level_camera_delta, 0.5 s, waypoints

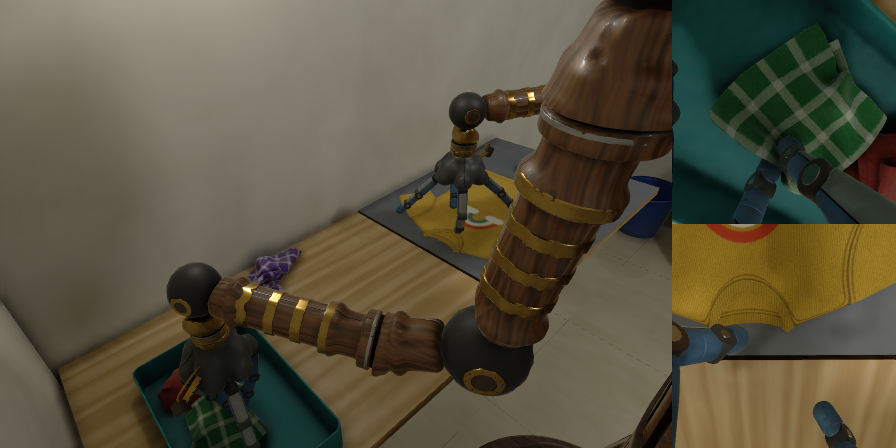R 265 654 958, -1 100 1, -11 1 -99, 90, tips 0 -55 179, 146 0 157, 0 55 179, -145 0 158. L -245 718 483, 0 100 0, -87 0 -49, 0, tips 0 6 182, 126 0 173, 0 -13 183, -123 0 175. Base. Camera 778, -4 57 82, 100 8 0

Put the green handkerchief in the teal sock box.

R500500500500500500501t500500500i500500500m500500500r499500499 L528529520500500500500t500461473i503500497m500552455r495500496 B500500500
